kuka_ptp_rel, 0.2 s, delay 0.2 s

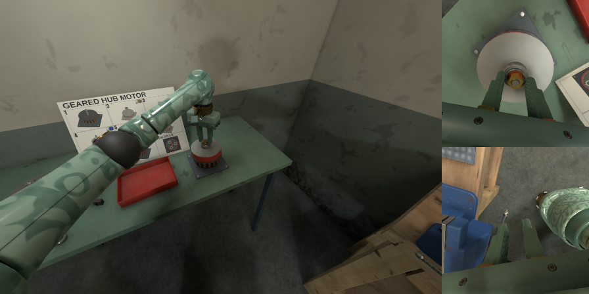R joints 113 125 -86 137 -135 135 -103, 205 -483 155, -1 -1 -100, -91 41 0, 21. L joints 86 14 -54 58 113 -140 -106, 628 155 130, 0 0 -100, 25 97 0, 30. Torso joints 279. Base. Camera 174 14 484, 76 13 -64, 17 -99 0

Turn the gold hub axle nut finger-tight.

L: PTP_REL {A1 1.68, A2 0.71, A3 -3.94, A4 -0.50, A5 1.19, A6 3.41, A7 21.92}
